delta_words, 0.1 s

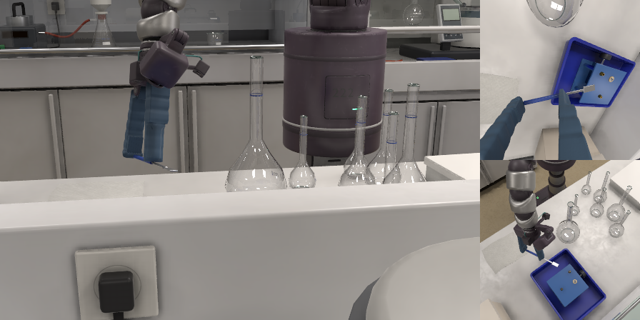R -166 302 1026, -5 94 -33, 56 -25 -79, 83. Camera 439, 0 29 96, 100 0 0

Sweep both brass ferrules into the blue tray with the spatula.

R right 9 up 13 near 30 tipnear 4 ccw 21 tipleft 6 close 10
